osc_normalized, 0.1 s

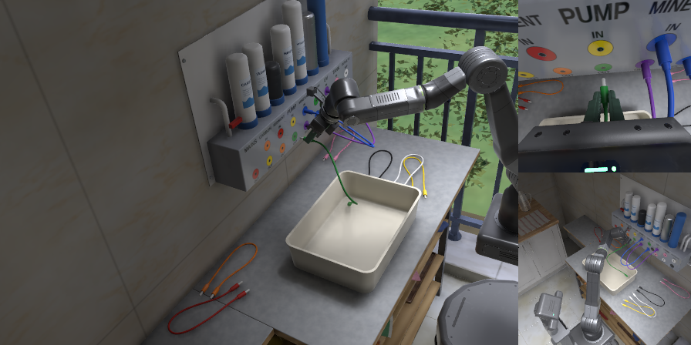R 689 254 1132, 59 -2 -81, -2 -100 0, 12. Base. Camera -15 1428 1992, 51 -64 -58, -83 -54 -13

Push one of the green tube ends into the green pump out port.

[0.039, -0.004, 0.000, 0.000, 0.000, 0.000, 0.99, 0.000, 0.000, 0.000]
